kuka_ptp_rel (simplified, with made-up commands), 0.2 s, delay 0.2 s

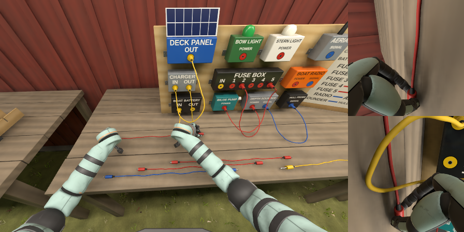R joints 45 4 -31 74 3 -110 54, 582 -143 11, 3 -71 -71, 100 3 1, 5, tips 13 26 104, 13 50 106, 6 37 62. L joints 26 27 -15 95 10 -95 35, 549 373 10, 1 71 -71, -100 1 0, 2, tips 13 -29 103, 14 -51 104, 6 -37 56. Torso joints 233. Base. Head 0 36. Camera 153 1 562, 72 0 -70, 0 -100 0

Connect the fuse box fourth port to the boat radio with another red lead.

R: PTP_REL {A1 -0.01, A2 -0.40, A3 0.43, A4 0.87, A5 0.04, A6 -1.02, A7 -0.32}
R: GRIP(0.0)
R: SET_thumb({thumb_x 0.9, thumb_y 13.3, thumb_z -4.7})
R: SET_index({index_x 2.9, index_y -14.0, index_z -5.5})
R: SET_middle({middle_x 0.0, middle_y -0.1, middle_z -2.6})
L: PTP_REL {A1 0.16, A2 -0.36, A3 0.52, A4 0.97, A5 0.45, A6 -1.26, A7 -0.40}
L: GRIP(0.0)
L: SET_thumb({thumb_x -0.7, thumb_y -1.2, thumb_z 0.3})
L: SET_index({index_x -0.6, index_y 1.4, index_z 0.3})
